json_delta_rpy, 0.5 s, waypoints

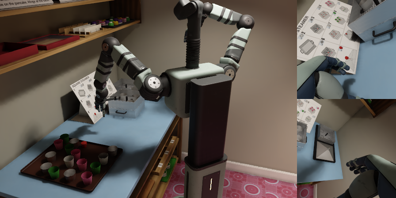R 401 -202 518, -1 0 -100, 100 0 -1, 81, tips 13 -10 103, 18 89 104, 3 90 105, -11 90 102. L 464 381 129, 1 1 -100, -100 -4 -1, 62, tips 13 -2 105, 20 -77 106, 5 -77 106, -9 -34 55. Base. Camera -957 675 863, 84 -36 -42, -41 -91 -3

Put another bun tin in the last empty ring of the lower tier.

{"right": {"position": {"x": -0.2, "y": 0.8, "z": 0.1}}, "left": {"position": {"x": -87.9, "y": 170.1, "z": -32.7}, "rotation": {"roll": -0.2, "pitch": 0.3, "yaw": 1.5}, "thumb": {"thumb_x": 0.0, "thumb_y": 0.3, "thumb_z": 0.0}, "index": {"index_x": 0.0, "index_y": -0.2, "index_z": 0.0}, "middle": {"middle_x": 0.0, "middle_y": -0.2, "middle_z": 0.0}, "ring": {"ring_x": 0.0, "ring_y": 0.0, "ring_z": 0.1}}}
